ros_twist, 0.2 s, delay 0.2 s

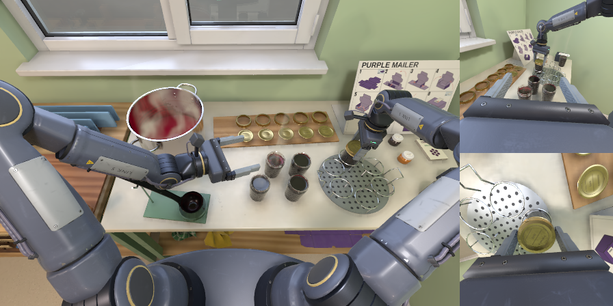R 532 -466 100, 0 0 -100, 97 -24 0, 73. L 403 -49 254, 36 -92 -15, -93 -36 0, 96. Base. Head 0 54. Camera 46 -1 756, 58 0 -82, 0 -100 0

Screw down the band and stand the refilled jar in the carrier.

right_twist: {linear: {x: 0.000, y: 0.000, z: -0.002}, angular: {x: 0.00, y: 0.00, z: 0.02}}
right_gripper: {position: 0.088}
left_twist: {linear: {x: 0.000, y: 0.000, z: 0.000}, angular: {x: 0.00, y: 0.00, z: 0.00}}
left_gripper: {position: 0.096}
cmd_vel: {linear: {x: 0.000, y: 0.000}, angular: {z: 0.00}}
head: {pan: 0.00, tilt: 0.00}
